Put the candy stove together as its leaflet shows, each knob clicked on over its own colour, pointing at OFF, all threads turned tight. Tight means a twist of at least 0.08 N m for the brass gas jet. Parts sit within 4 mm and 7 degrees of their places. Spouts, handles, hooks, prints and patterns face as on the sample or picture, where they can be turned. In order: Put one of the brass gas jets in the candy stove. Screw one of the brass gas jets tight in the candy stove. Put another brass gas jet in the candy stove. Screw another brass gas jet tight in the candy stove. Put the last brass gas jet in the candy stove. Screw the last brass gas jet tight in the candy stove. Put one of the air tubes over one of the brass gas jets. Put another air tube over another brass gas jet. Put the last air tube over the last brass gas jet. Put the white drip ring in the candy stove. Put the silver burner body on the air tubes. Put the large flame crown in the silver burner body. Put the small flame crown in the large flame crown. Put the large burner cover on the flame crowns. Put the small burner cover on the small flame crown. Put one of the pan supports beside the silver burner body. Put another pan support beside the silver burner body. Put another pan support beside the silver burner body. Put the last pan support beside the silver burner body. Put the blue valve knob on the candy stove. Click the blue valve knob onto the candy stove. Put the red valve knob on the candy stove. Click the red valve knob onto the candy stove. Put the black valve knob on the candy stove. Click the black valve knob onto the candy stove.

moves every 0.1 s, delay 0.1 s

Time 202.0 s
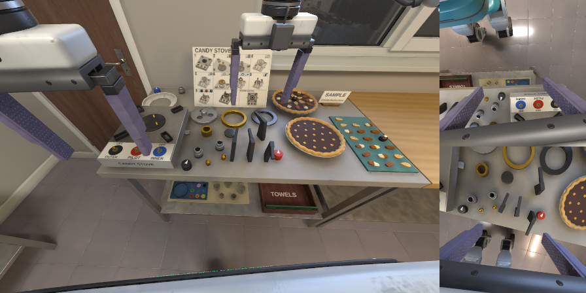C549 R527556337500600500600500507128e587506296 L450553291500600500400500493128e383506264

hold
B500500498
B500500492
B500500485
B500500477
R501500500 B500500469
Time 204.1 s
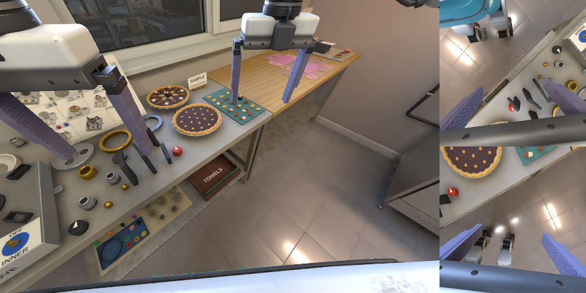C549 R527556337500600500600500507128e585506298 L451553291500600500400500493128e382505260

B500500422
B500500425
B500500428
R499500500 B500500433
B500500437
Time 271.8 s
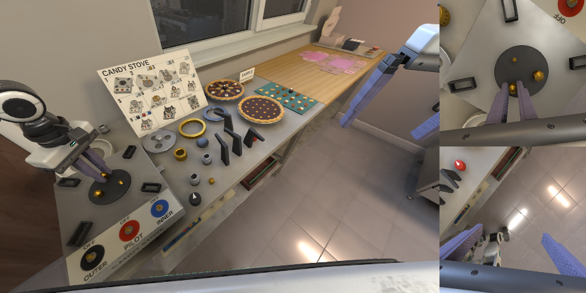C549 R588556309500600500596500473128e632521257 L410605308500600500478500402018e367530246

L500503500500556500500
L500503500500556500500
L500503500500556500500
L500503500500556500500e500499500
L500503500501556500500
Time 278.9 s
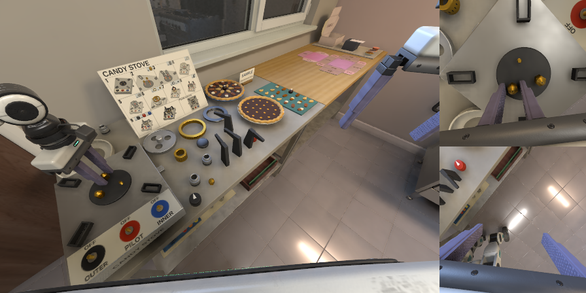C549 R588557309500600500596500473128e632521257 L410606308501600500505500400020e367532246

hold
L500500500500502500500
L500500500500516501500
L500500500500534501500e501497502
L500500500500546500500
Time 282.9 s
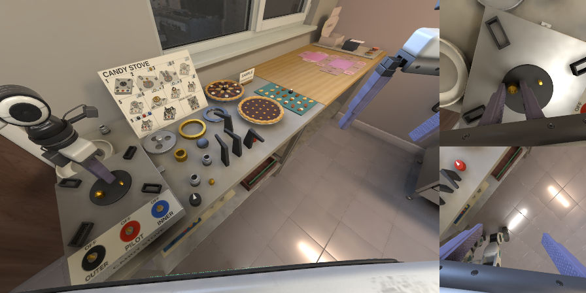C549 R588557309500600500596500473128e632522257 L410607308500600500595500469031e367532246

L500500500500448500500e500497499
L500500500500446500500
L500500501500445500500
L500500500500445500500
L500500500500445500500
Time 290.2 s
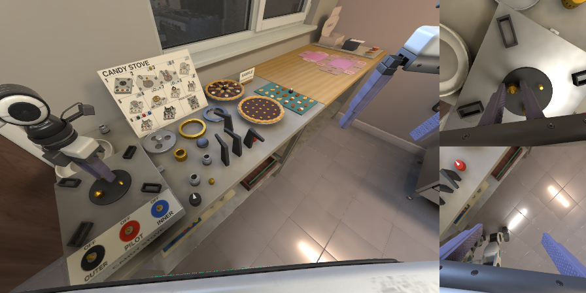C549 R588557309500600500596500473128e632521257 L410606308500600500599500487031e367531246

L500500500500445500500
L500500500500445500500e499498498
L500500500500445500500
L500500500500445500500
L500501500500445500500
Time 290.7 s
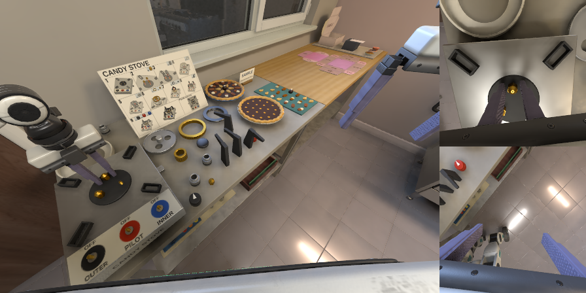C549 R588557309500600500596500473128e632521257 L410607308500600500562500578031e367532246

L500500500500445500500e500498500
L500500500500445500500
L500500500500445500500
L500500500500445500500
L500500500500445499500e500498499
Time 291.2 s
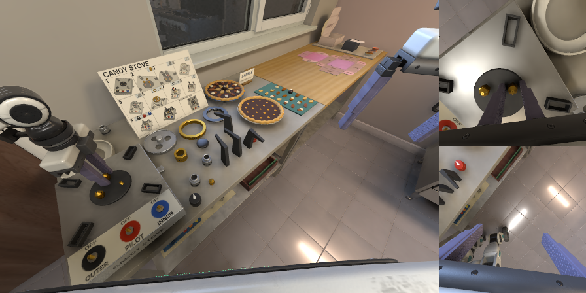C549 R588557309500600500596500473128e632522257 L410607308500600501464499593031e367532246

L500500500500445499500
L500500500499444500500
L500500500499444500500
L500500500500445500500e501498501
L500500500500445500500
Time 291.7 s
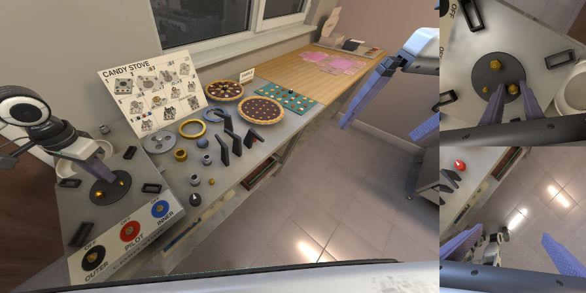C549 R588557309500600500596500473128e632521257 L410607308500600500401500515031e367532246

L500500500500445500500
L500500500500445500500
L500500500500445499500e500498499
L500500500500445499500
L500500500500445500500
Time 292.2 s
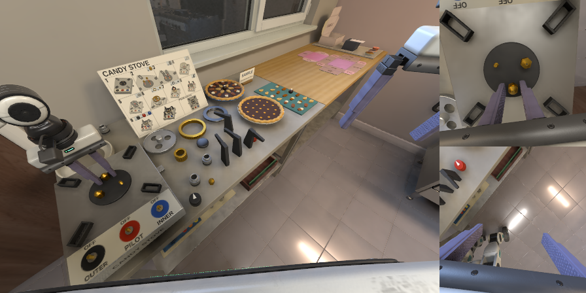C549 R588557309500600500596500473128e632521257 L410606308500600500445501416031e367531246

L500500500500450500500
L500500500500457500500
L500500499500473500500
L500500500500490500500
L500500500
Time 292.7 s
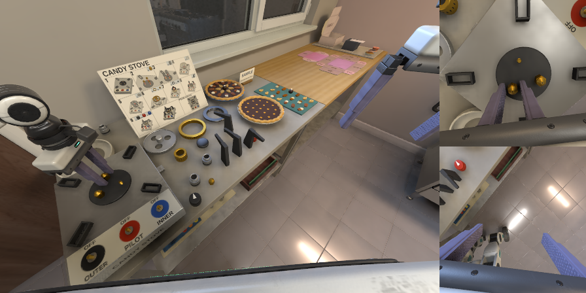C549 R588557309500600500596500473128e632521257 L410606308500600500505500400031e367532246

L500500500500500500469
hold
hold
hold
L500500500500502500500
L500500500500517500500e500497500
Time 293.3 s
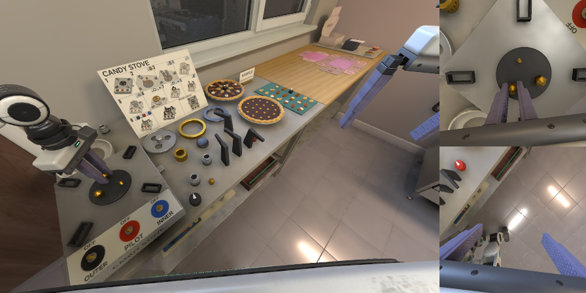C549 R588557309500600500596500473128e632521257 L410606308500600500505500400018e367532246

L500500500500537500500
L500500500500549500500
L500500500500553500500
L500500500500555500500e501498501
L500500500500556500500
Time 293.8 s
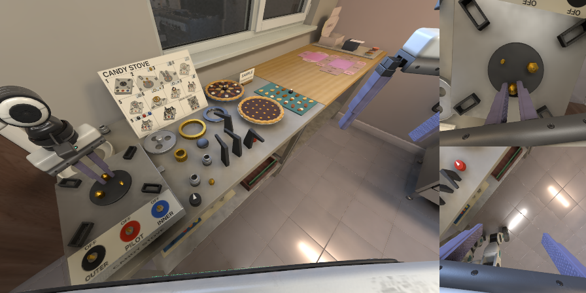C549 R588557309500600500596500473128e632522257 L410607308500600500442500419018e367532246

L500500500500555500500
L500500500500555500500
L500500500500555500500
L500500500500555500500e500498500
L500500500501555500500
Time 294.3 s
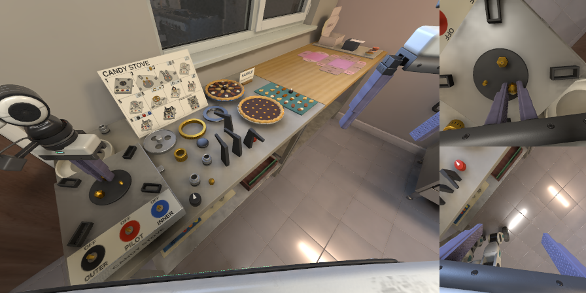C549 R588557309500600500596500473128e632521257 L410607308500600500400500510018e367532246

L500500500501555500500
L500500500500555500500
L500500500500555500500e500499500
L500500500501556500500
L500500500501556500500
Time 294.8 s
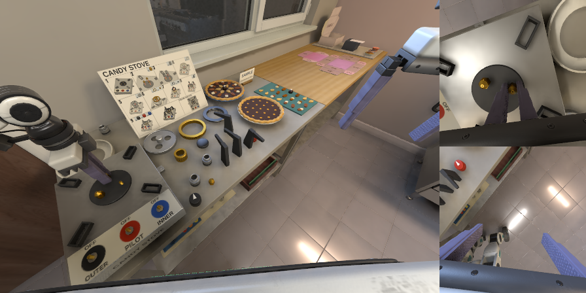C549 R588557309500600500596500473128e632521257 L410607308500600500458500591018e367532246

L500500500500555500500
L501500500500555500500e499498498
L501500500500553500500
L500500500500550500500
L500500500500543500500
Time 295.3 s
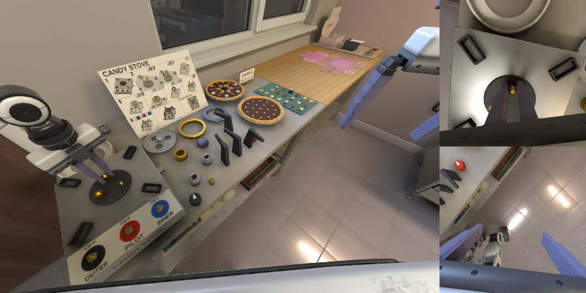C549 R588557309500600500596500473128e632521257 L410607308500600500556500583018e367532246

L500500500500536500500
L500500500500523500500
hold
L500500500500504500500
hold
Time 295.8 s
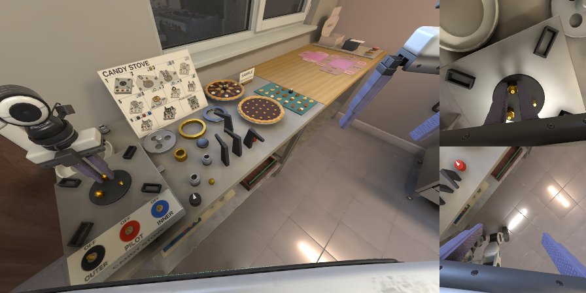C549 R588557309500600500596500473128e632521257 L410607308500600500590500544019e367532246

L500500500500502500511
hold
hold
hold
hold
